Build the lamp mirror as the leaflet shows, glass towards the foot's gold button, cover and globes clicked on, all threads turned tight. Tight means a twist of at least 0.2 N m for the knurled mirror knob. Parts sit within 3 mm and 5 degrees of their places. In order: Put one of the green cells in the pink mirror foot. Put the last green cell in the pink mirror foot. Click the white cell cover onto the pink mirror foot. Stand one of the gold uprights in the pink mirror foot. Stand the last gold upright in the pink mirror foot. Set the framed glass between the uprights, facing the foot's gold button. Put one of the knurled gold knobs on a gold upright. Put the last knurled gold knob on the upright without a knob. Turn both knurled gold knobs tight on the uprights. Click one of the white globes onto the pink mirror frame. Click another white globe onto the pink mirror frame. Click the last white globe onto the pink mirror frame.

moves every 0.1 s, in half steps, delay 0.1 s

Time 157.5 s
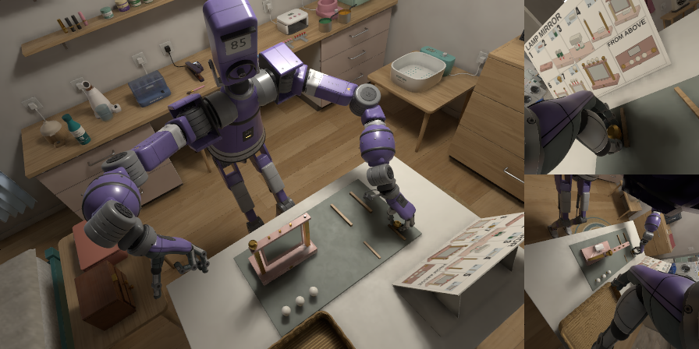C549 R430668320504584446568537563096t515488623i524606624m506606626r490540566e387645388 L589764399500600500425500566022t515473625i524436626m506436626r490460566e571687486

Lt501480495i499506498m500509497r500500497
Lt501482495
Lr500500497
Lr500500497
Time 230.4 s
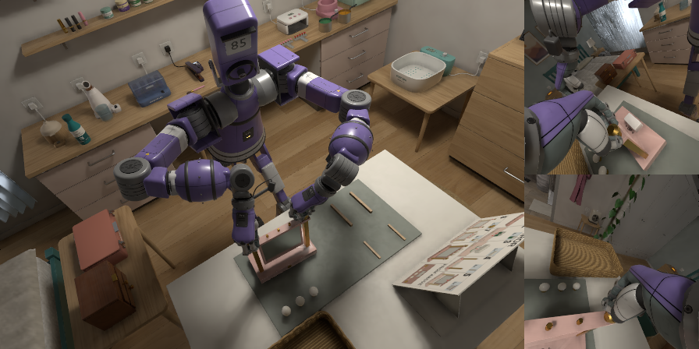C549 R464710361500600500485500401000t528550617i522556624m505556622r490543555e393649385 L505711384500600500599500516018t519469624i524435625m506437625r489457555e554668454

Rt491482507i502504502m501506504r500498508
Rt491483506m501507504
Rt491485505m501507503
Rt490489503m500501501r500499504
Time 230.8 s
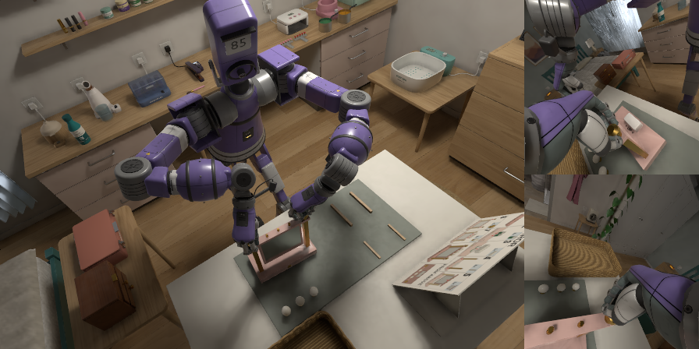C549 R465710361500600500483500401005t522540622i524559625m506561626r490541563e394649385 L505711384500600499599500515018t518469624i524435625m506437625r489457555e554668454

Rt490491503m500499500 Lt489471486m500514494
R500500500500500500500t489491502m500498499r500500502 L500500500500500500500
R498500502t489491501m500499499
R496502503t489492501 Lt505479492i496518493
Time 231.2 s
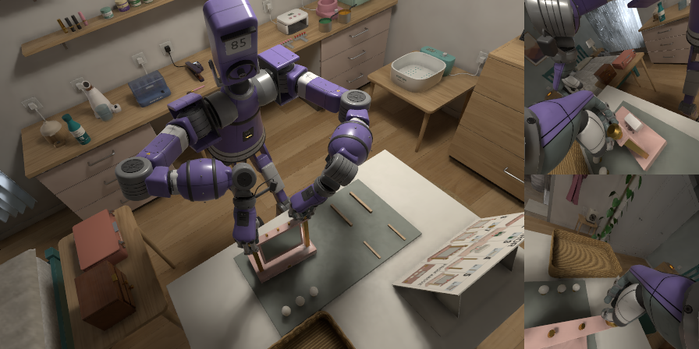C549 R465710361501600500483500402010t518535624i524560626m507561626r490540566e394649384 L505711384500600499599500516005t501458618i525436625m507439624r489457555e554668454

Lt516488497i497516495m498513494
Rt489493501 Li497515495
Rt488489500i500504500m500503500 Lt513494499i497514495m499512495r500500501
Rt488483499i500510500m500509500 L506502501t511505503i498507497m500504497r501501503
